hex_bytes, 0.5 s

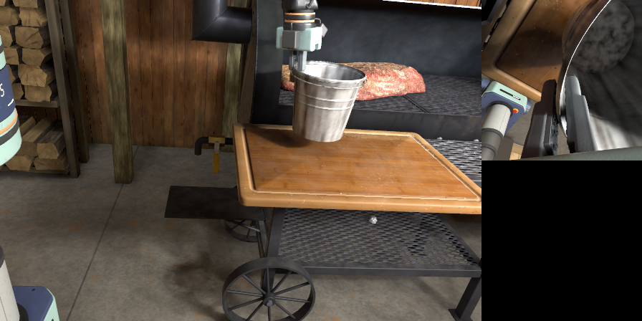R 147 242 837, 10 99 -7, 81 -12 -58, 7. Camera 1174, 4 47 88, 100 -8 0

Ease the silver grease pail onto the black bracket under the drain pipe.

6235C179981081D732FEB
